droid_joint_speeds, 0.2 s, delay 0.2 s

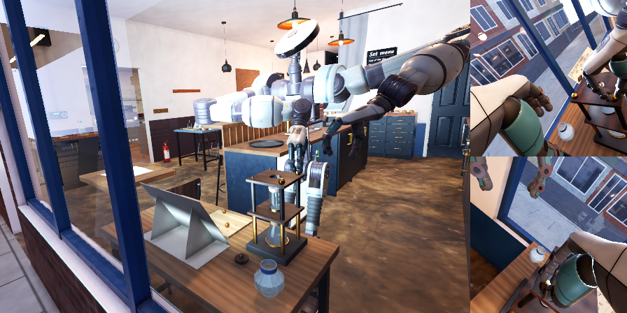R joints 92 7 -96 125 41 -100 106, 432 213 1063, 5 2 -100, 98 17 5, 5, tips 21 44 153, 34 67 155, 9 70 155. L joints 33 109 -39 127 129 -21 -40, 485 392 1154, 19 -17 -97, -74 63 -25, 68, tips 21 -14 153, 34 -102 155, 9 -102 154. Torso joints 554. Base. Camera 1310 658 1338, -73 -65 -22, -65 76 -6

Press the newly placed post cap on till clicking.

[0.01, 0.01, 0.03, 0.02, 0.03, -0.02, 0.00, 0.95, 0.000, -0.021, 0.005, 0.001, 0.015, 0.005, 0.000, 0.020, 0.006, -0.01, 0.00, 0.00, 0.01, 0.00, 0.01, 0.00, 0.43, 0.000, 0.000, 0.000, 0.000, 0.000, 0.000, 0.000, 0.000, 0.000, 0.002, 0.000, 0.000, 0.00]
